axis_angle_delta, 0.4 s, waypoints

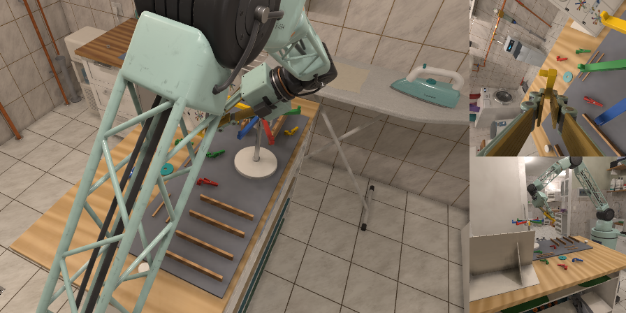R 753 -19 1119, -8 76 -65, 27 -61 -75, 13. Base. Camera 70 -247 1726, 68 15 -72, 24 -97 3

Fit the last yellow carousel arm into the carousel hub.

position: 4.3 -7.7 4.1; rotation: 0.66 -0.25 -0.71 32.8; gripper: 0.0
base: 0.0 0.0 0.0
